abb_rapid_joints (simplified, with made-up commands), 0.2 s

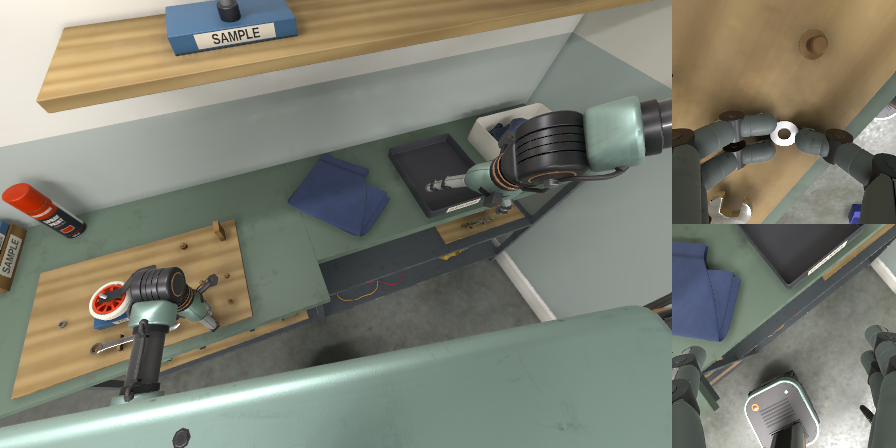R joints -20 126 141 -117 47 14, 418 -340 1127, 40 -12 -91, -43 -90 -7, 126, tips 0 -75 146, 12 74 147, -12 74 147. L joints -12 13 108 13 -95 42, 355 292 831, 0 0 -100, -78 -62 0, 13, tips 0 17 130, 12 -13 131, -12 -14 131. Torso joints 827. Base. Camera 120 -13 1574, 52 -9 -85, -17 -99 0
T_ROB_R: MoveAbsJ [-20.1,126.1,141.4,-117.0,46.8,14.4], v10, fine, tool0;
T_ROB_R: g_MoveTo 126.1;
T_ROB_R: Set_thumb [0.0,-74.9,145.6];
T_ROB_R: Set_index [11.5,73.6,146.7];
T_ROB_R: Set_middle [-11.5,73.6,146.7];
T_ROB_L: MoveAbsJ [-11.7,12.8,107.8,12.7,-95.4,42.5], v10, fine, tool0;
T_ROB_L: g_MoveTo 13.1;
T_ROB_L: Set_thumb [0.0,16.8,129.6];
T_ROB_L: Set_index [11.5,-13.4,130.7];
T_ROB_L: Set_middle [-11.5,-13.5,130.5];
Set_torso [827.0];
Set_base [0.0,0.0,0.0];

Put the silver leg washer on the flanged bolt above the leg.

T_ROB_R: MoveAbsJ [-20.1,126.0,141.4,-117.0,46.8,14.4], v10, fine, tool0;
T_ROB_L: MoveAbsJ [-11.7,13.6,109.9,13.5,-97.4,43.2], v60, fine, tool0;
T_ROB_L: g_MoveTo 0.0;
T_ROB_L: Set_thumb [0.0,14.4,127.6];
T_ROB_L: Set_index [11.5,-10.7,129.6];
T_ROB_L: Set_middle [-11.5,-10.8,129.5];
Set_base [0.0,-0.1,0.0];
